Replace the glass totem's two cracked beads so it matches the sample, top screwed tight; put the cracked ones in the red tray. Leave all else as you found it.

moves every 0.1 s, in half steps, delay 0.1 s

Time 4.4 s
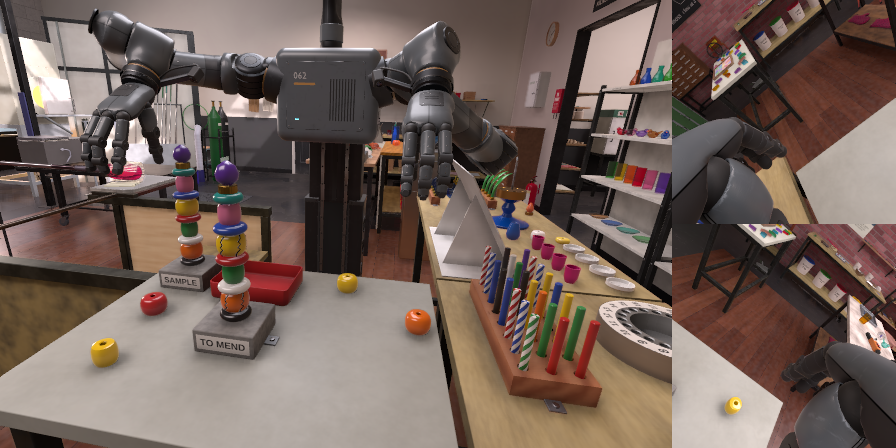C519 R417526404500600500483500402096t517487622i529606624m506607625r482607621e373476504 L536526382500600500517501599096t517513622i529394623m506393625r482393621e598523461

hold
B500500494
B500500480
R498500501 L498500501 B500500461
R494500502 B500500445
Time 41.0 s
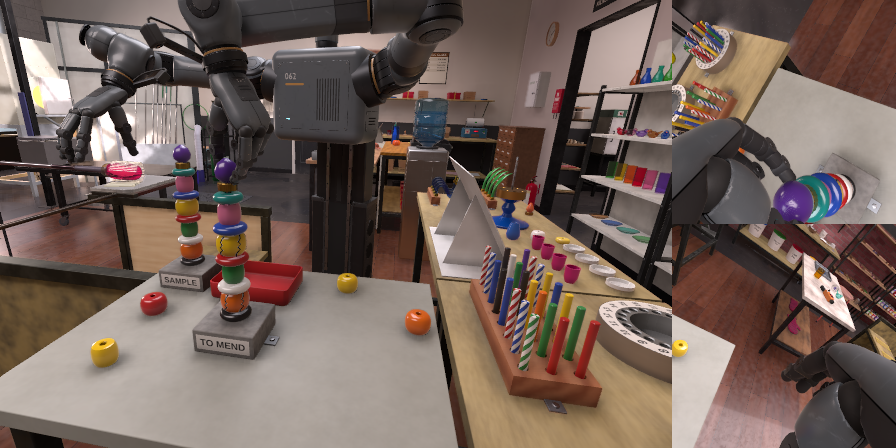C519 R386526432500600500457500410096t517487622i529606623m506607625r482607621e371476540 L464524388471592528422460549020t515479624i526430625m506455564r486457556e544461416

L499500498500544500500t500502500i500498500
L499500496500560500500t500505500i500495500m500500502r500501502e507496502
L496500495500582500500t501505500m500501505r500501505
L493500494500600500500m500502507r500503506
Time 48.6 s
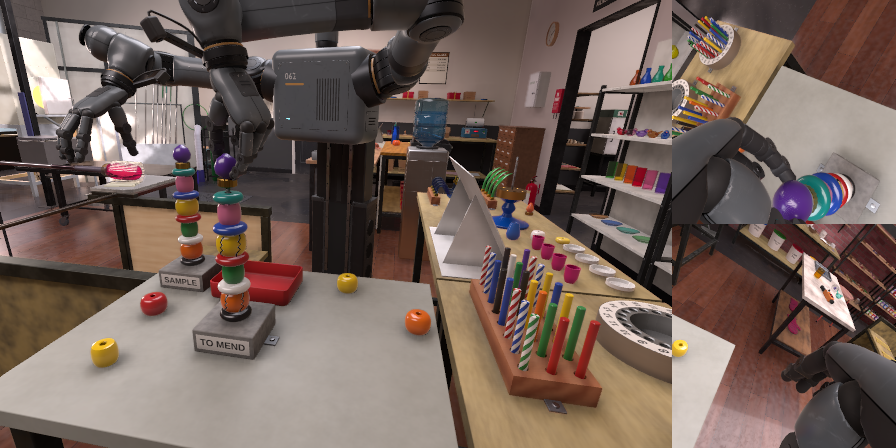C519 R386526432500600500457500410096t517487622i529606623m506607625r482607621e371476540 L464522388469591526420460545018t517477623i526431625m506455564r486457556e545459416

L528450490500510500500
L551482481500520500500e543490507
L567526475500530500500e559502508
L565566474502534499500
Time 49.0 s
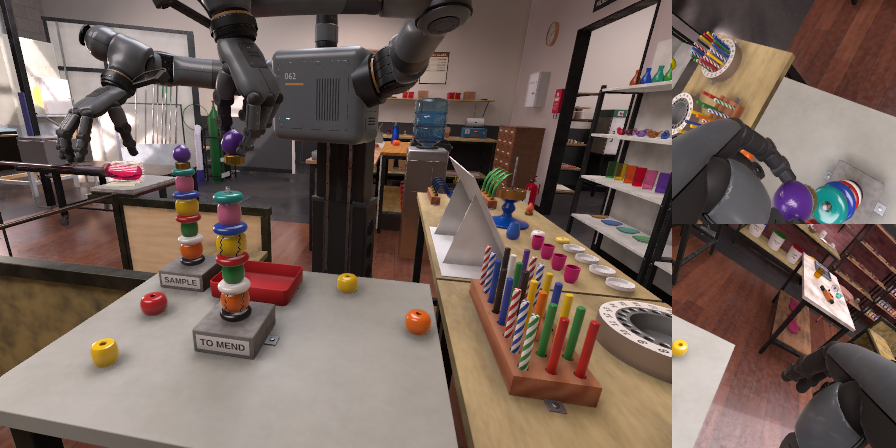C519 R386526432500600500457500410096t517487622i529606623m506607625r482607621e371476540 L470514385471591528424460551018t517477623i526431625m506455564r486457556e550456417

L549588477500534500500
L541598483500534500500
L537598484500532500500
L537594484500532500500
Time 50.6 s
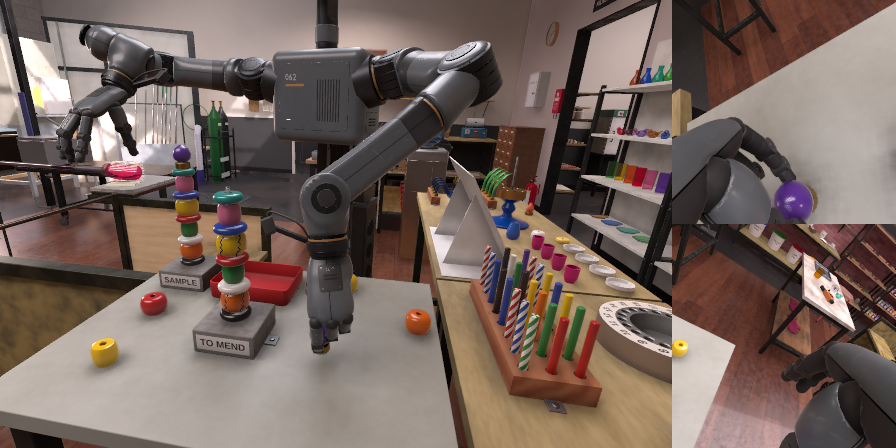C519 R386526432499600500457500410096t517487622i529606623m506607625r482607621e371476540 L502589372502591541487460591018t517477623i526431625m506455564r486457556e564487417

hold
L501500502
Lt502481496
hold
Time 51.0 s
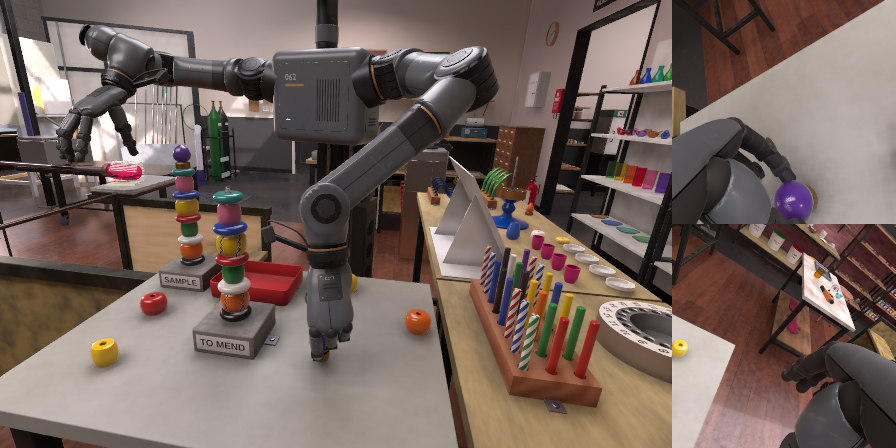C519 R386526432499600500457500410096t517487622i529606623m506607625r482607621e371476540 L502592372502591541487460591018t517477623i526431625m506455564r486457556e563488417

L500500500
L500502500
L500506500
L500508500
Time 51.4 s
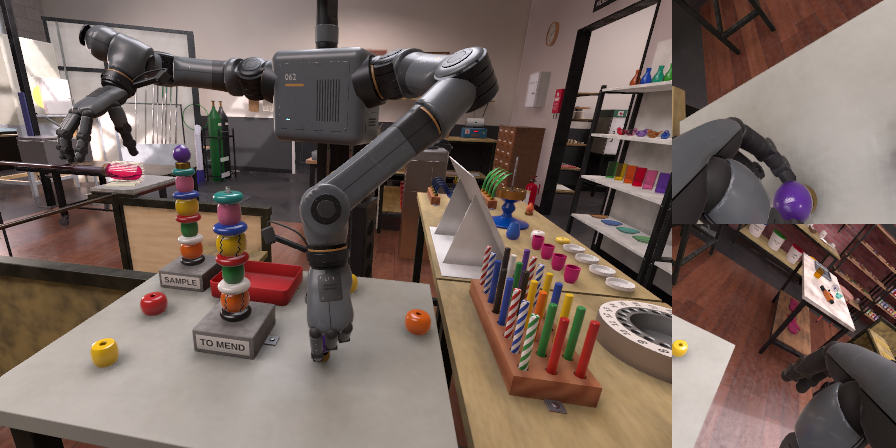C519 R386526432499600500457500410096t517487622i529606623m506607625r482607621e371476540 L502592372502591541487460591018t515477623i526431625m506455564r486457556e563488417

L500508500t505481495
L500508500
L500508500
L501498502
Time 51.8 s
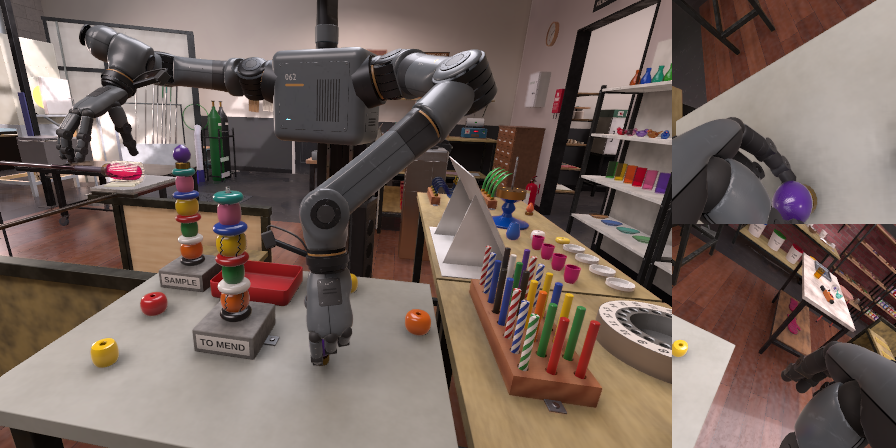C519 R386526432499600500457500410096t517487622i529606623m506607625r482607621e371476540 L502594372502591541487460591018t516478623i525431625m506455564r486457556e562490417

hold
hold
hold
hold
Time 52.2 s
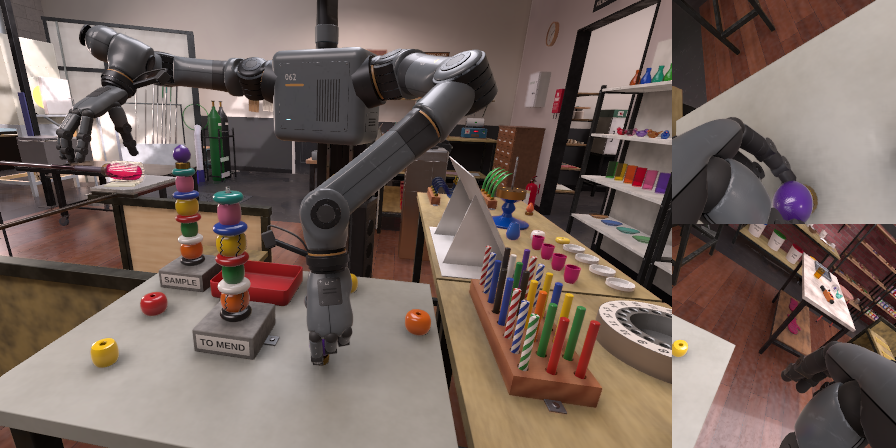C519 R386526432500600500457500410096t517487622i529606623m506607625r482607621e371476540 L502594372502591541487460591018t516478623i525432625m506455564r486457556e562489417

hold
Lt502489498i499511497
Lt500499500i500501500
L500498500t500501500i500499500
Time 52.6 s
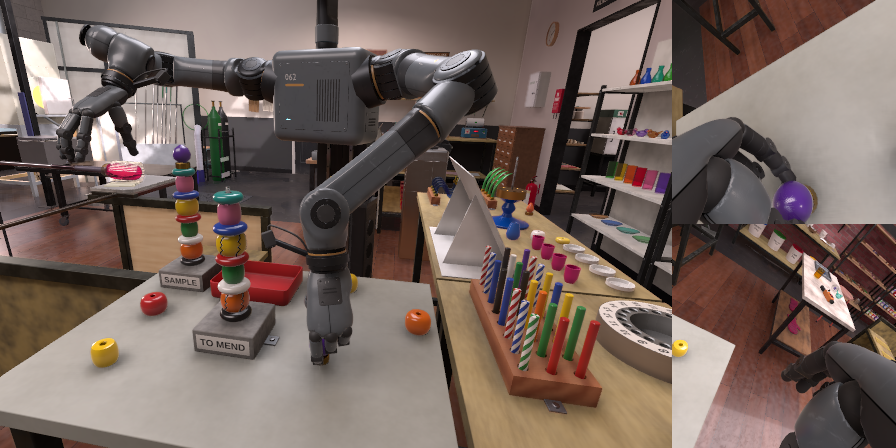C519 R386526432500600500457500410096t517487622i529606623m506607625r482607621e371476540 L502594372502591541487460591018t516478623i525431625m506455564r486457556e562489417

Lt500501500i500499500
L500502500t500502500i500498500
L500506500t500502500i500498500
L500510500t501508500i501492500m500501504r500501503
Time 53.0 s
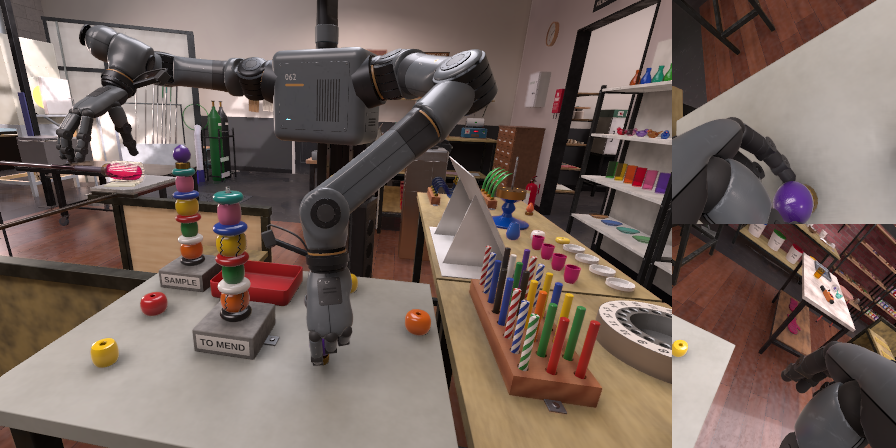C519 R386526432499600500457500410096t517487622i529606623m506607625r482607621e371476540 L502594372502591541487460591021t516480623i526429625m506455564r486457556e562489417

L500510500t501510500i501490500m500501507r500502506
L500510500t501507500m500502507r500503507
L500510500m500500506r500502506
L501510502i500497500m500500505r500500505
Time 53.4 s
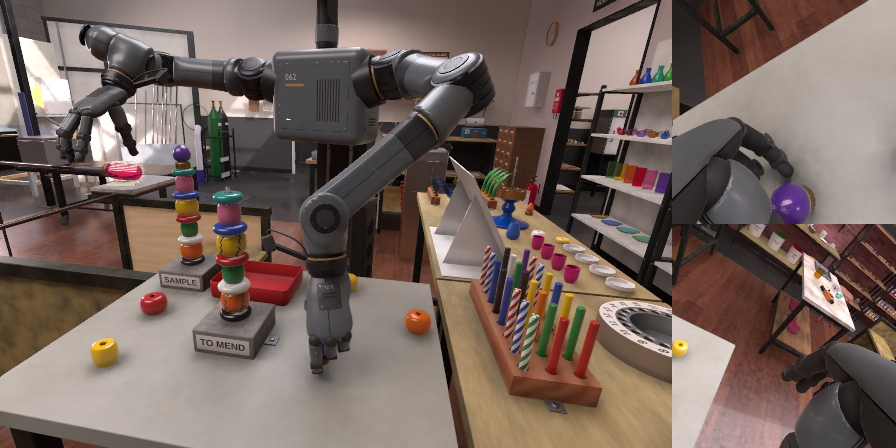C519 R386526432499600500457500410096t517487622i529606623m506607625r482607621e371476540 L502596372502591541487460591034t517489624i526421625m506457570r487459561e562491417

L501498502i500496500
L501498502i500495500
Li500496500r500500501
Li500498500
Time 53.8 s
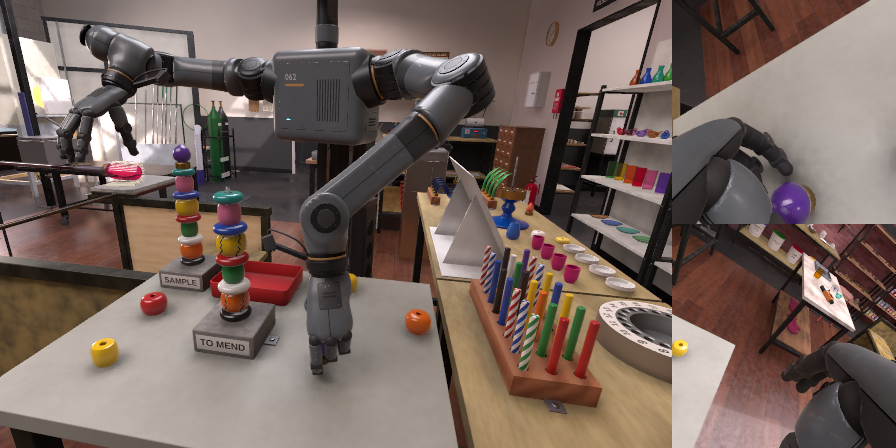C519 R386526432499600500457500410096t517487622i529606623m506607625r482607621e371476540 L502595372502591540487460591035t517490623i527419625m506457574r487460566e562491417

hold
Li500498501
L501496502
L501482502
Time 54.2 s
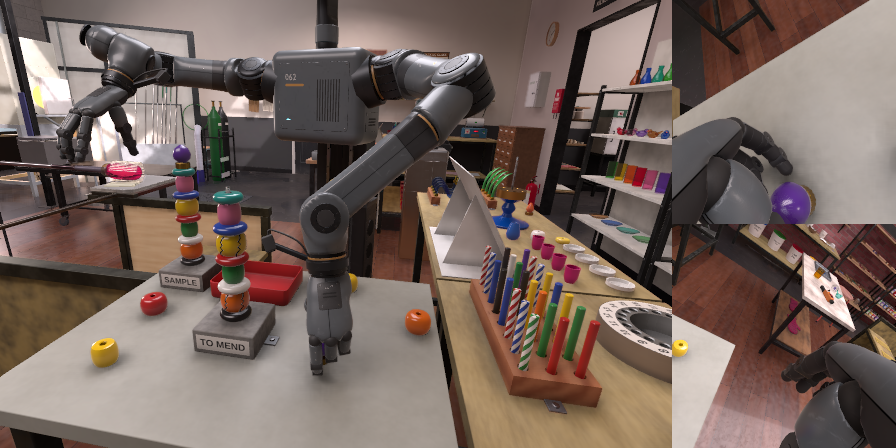C519 R386526432499600500457500410096t517487622i529606623m506607625r482607621e371476540 L502595372502591541487460591036t517490623i527418625m506457575r487460567e562491417

L500460500
L497430499499502503500i500501499
L488408502496508506500
L473400508492516512500e533446509
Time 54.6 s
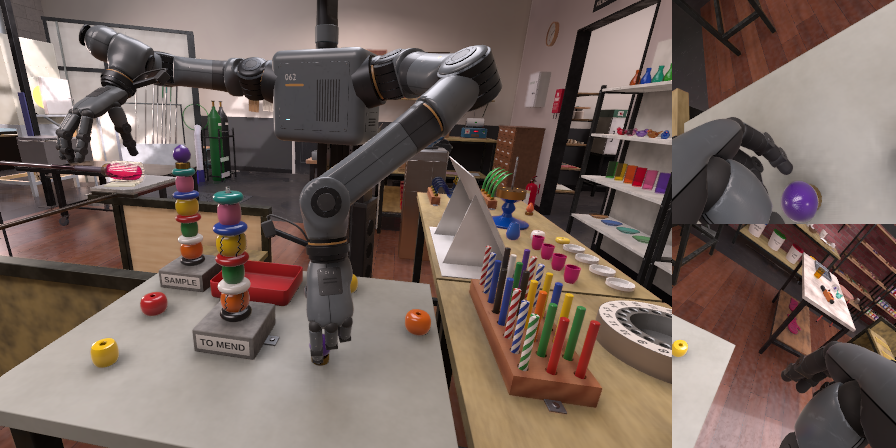C519 R386526432500600500457500410096t517487622i529606623m506607625r482607621e371476540 L501587372501592540487460591036t517490623i527417625m506457575r487460567e565486418

L459402511488526519500
L449406513486534526500
L443410513486538531500
L442410511489542534500
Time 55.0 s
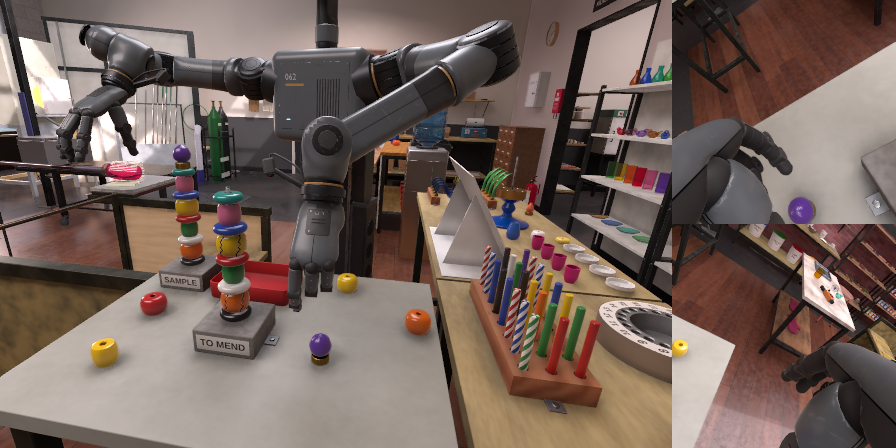C519 R386526432500600500457500410096t517487622i529606623m506607625r482607621e371476540 L493566374495595532509468594036t517490623i527418625m506457575r487460567e573476421

L444410510492542535500
L442410511494542536500e516468513
L442412511498544535500e505472507
L443416508502544533500
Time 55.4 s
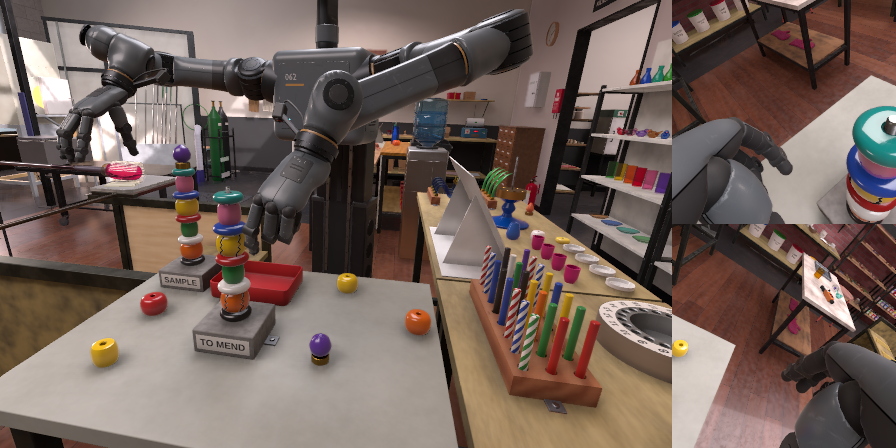C519 R386526432500600500457500410096t517487622i529606623m506607625r482607621e371476540 L482549376482594529540480589036t517490623i527418625m506457575r487460567e579470424

L451426506503538531500
L465446504504528522500
L480468503503518514500
L490486502
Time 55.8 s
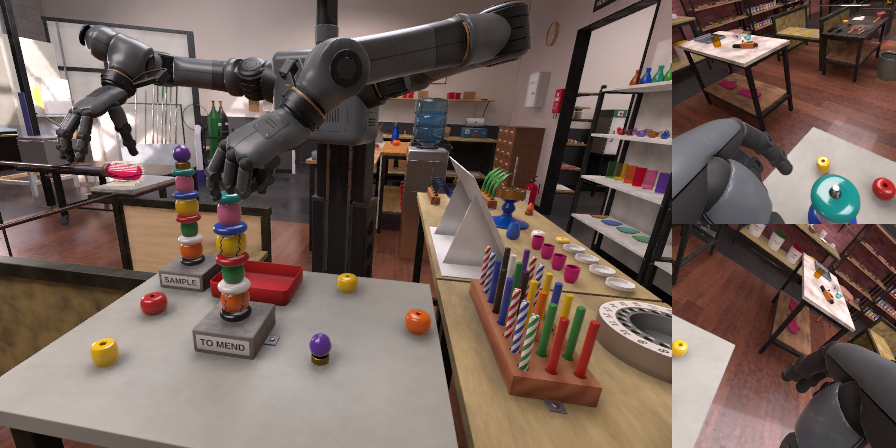C519 R386526432500600500457500410096t517487622i529606623m506607625r482607621e371476540 L470531378470588538570493572036t517490623i527418625m506457575r487460567e577469423

L498498501
hold
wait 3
L502502499
hold
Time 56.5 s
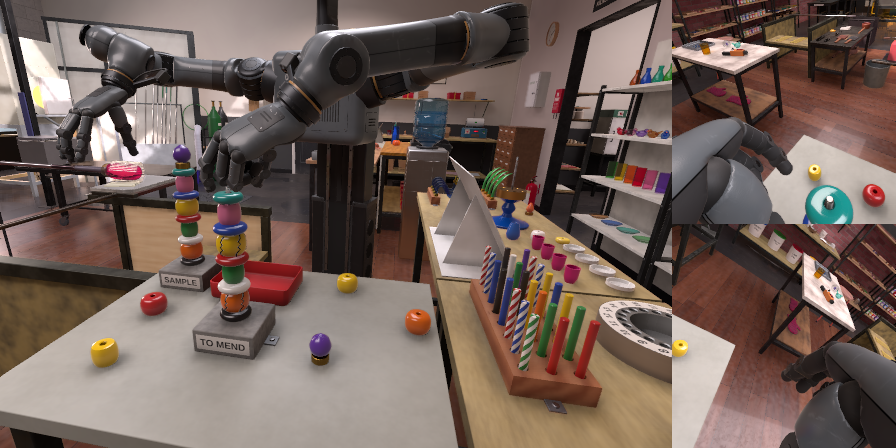C519 R386526432499600500457500410096t517487622i529606623m506607625r482607621e371476540 L468529379469587539572494569036t517490623i527418625m506457575r487460567e577469423

hold
L496506508t500499500i500501500
L491514516
L483524523
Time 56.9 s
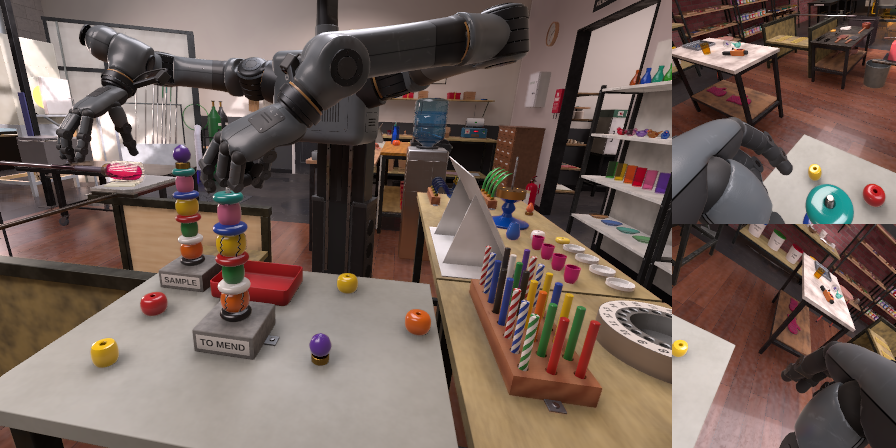C519 R386526432499600500457500410096t517487622i529606623m506607625r482607621e371476540 L468530379469587539572494569036t517490623i527418625m506457575r487460567e577469423

L478528527
L480524527
L486516520
L493510511
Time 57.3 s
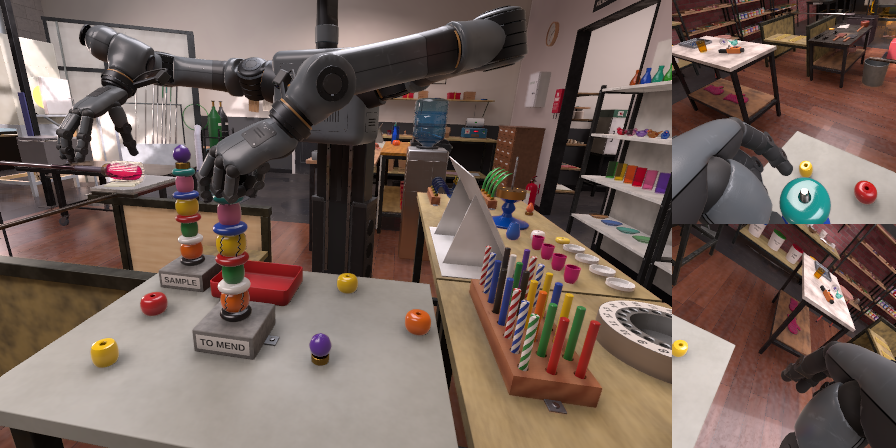C519 R386526432499600500457500410096t517487622i529606623m506607625r482607621e371476540 L465535384469587539572494569035t517489623i527419625m506457575r487460567e576471422

hold
hold
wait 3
L498498501
hold
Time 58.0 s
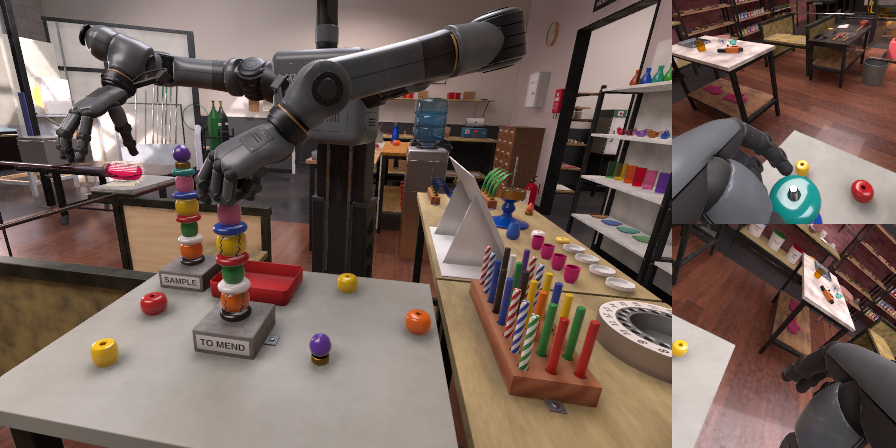C519 R386526432500600500457500410096t517487622i529606623m506607625r482607621e371476540 L464536386469587539572494569035t517489623i527419625m506457575r487460567e575471422

hold
hold
Lt500496500i500505500
hold
Lt500496500i500505500
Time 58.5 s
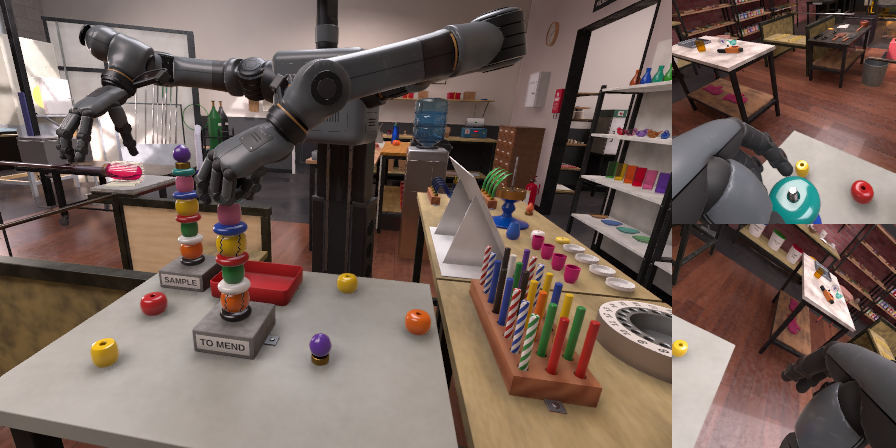C519 R386526432499600500457500410096t517487622i529606623m506607625r482607621e371476540 L463536386469587539572494569032t517487623i526421625m506457575r487460567e575471422

Lt500496500i500505500
hold
Li500503500
Lt501490499i499509499m500500498r500500498
Lt502482497i499516496m500500497r500500497
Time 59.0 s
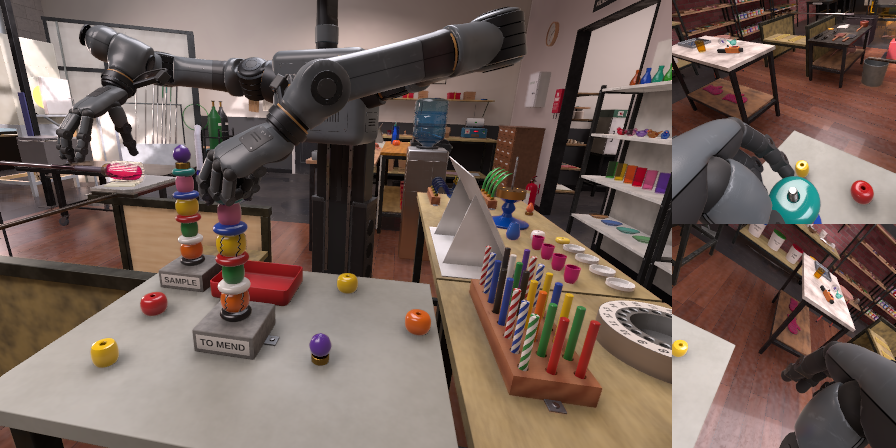C519 R386526432499600500457500410096t517487622i529606623m506607625r482607621e371476540 L463536386469587539572494569028t517485624i526424625m506457575r487460567e575471422

L500492500t502481497i499518496
L500478500t502479496i498520495m500500497r500500497
L500458500m500500497r500500497
L502438499m500500497e505472507
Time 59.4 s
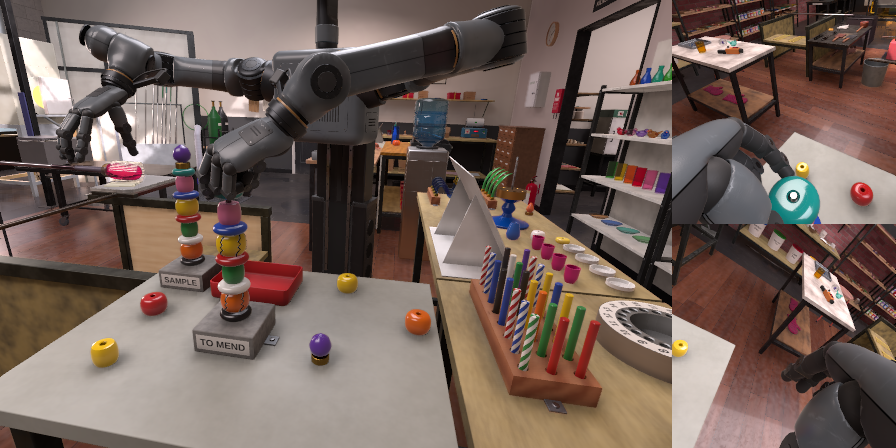C519 R386526432500600500457500410096t517487622i529606623m506607625r482607621e371476540 L463533386469587539572494569025t515483623i526426625m506457571r487460563e575470422

L508444488500498500500t504480496m500500497r500500497
L518472468500492500500
L528514449502488499500m500500497r500500497
L533550439502486499500
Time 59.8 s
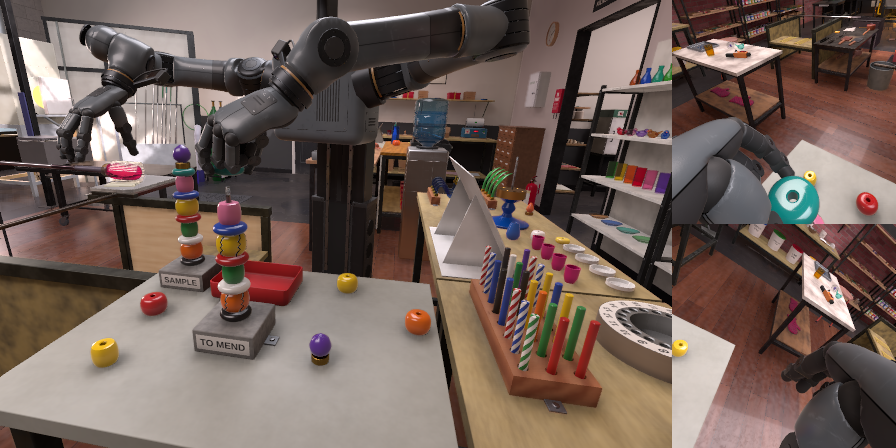C519 R386526432500600500457500410096t517487622i529606623m506607625r482607621e371476540 L466524381468587538569494572025t515483623i526426625m506456567r487460560e577466424

L534570436500486500500t505480496m500500497r500499498
L536576435498484501500
L533576441498484501500
L531578446500484500500m500499499r500499499e483526489
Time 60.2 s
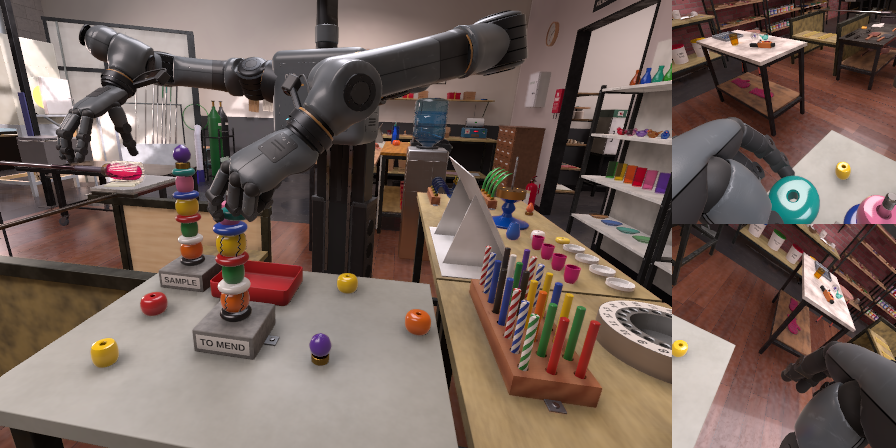C519 R386526432499600500457500410096t517487622i529606623m506607625r482607621e371476540 L473539367464586535561494579025t516483623i526426625m506456564r487459557e576472422

L529584451500484500500
L523590459497482499500
L517598472499482498500
L511600483500484500500
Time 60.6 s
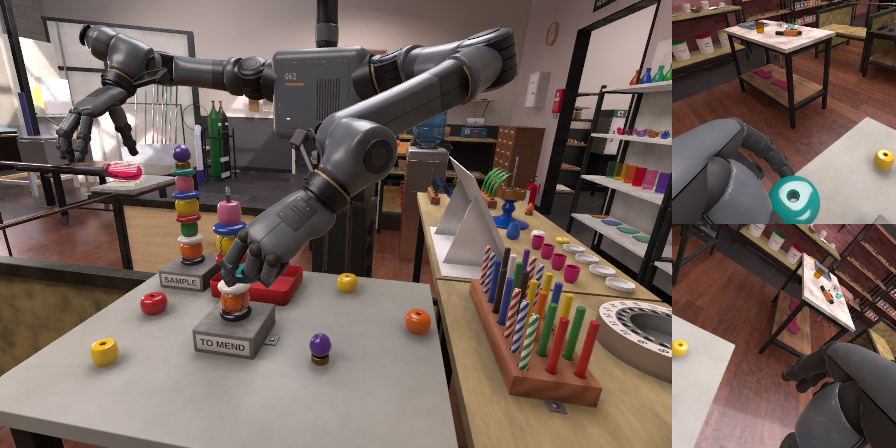C519 R386526432499600500457500410096t517487622i529606623m506607625r482607621e371476540 L478555358460587531552494585026t516483623i526426625m506456564r487458557e572479420

L508602493498484501500
L504602499498484501500
L499598503498486501500
L500594504500490500500
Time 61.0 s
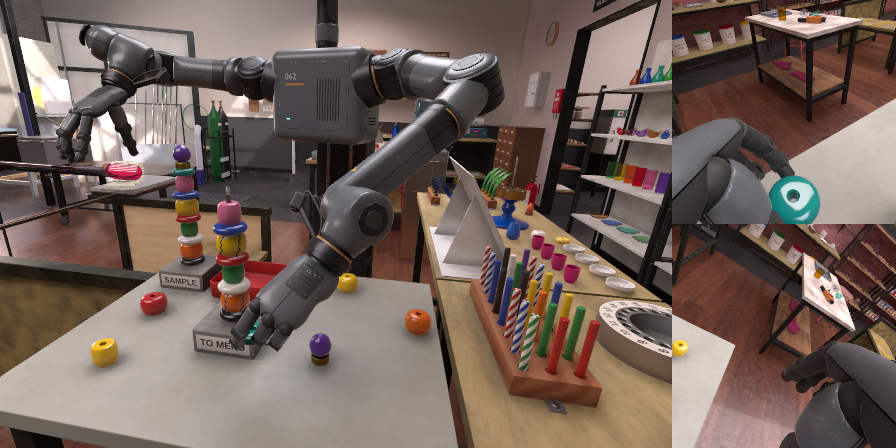C519 R386526432499600500457500410096t517487622i529606623m506607625r482607621e371476540 L479580355457587525541494591026t516483623i526426625m506456564r487458557e567490419

L501582502500492500500
L500566500
L500550500
L499530498
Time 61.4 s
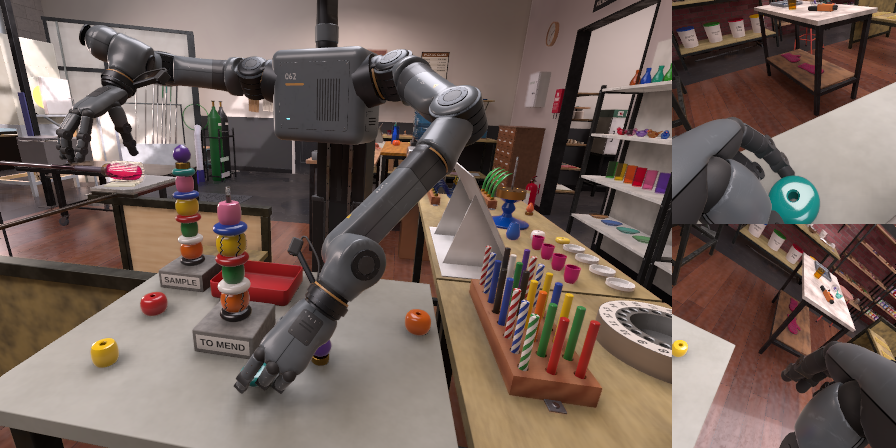C519 R386526432499600500457500410096t517487622i529606623m506607625r482607621e371476540 L479597356456586524536493593026t516483623i526426625m506456564r487458557e563503421

L500514500
L502504499
hold
hold
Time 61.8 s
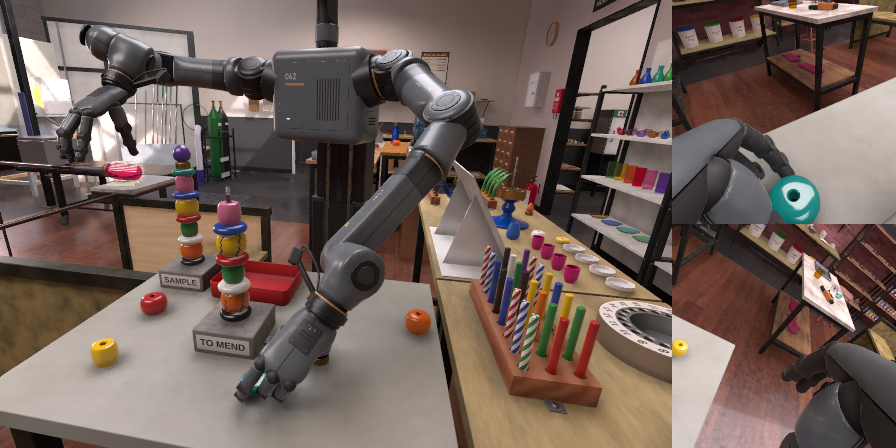C519 R386526432499600500457500410096t517487622i529606623m506607625r482607621e371476540 L479599355455587523536494593026t517483623i526426625m506456564r487458557e560506421

L500504500
Lt502490499i499510498
L500502500t499500500i500500501
Lt500501500i500499500
L500500500t500502500i500499500
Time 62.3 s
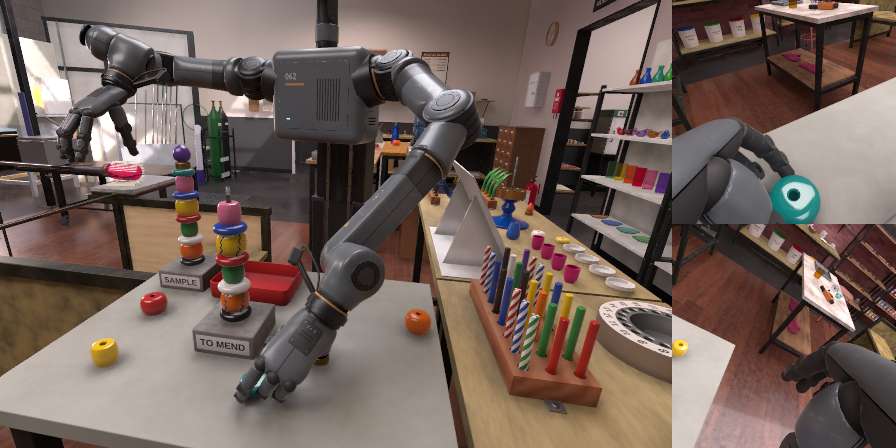C519 R386526432499600500457500410096t517487622i529606623m506607625r482607621e371476540 L479599355456587523536494593027t517484623i526424625m506456564r487458557e560505421

L501492502t500502500i500499499
L500478500t500503500i500498500
L499454503t500504500i501496500m500501504r500501504e525474497
L498428505500502500500m500501507r500502506e532454494
